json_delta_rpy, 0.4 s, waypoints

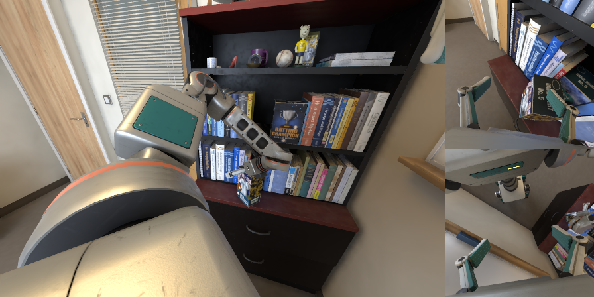R 339 46 1413, 0 0 -100, 0 100 0, 144. L 464 573 978, -2 76 -65, 100 3 -1, 134. Camera 93 80 1404, 44 78 -44, 87 -49 0

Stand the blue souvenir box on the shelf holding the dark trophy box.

{"right": {"position": {"x": 0.4, "y": -0.1, "z": -0.1}}, "left": {"position": {"x": 68.4, "y": -16.6, "z": 0.9}}}
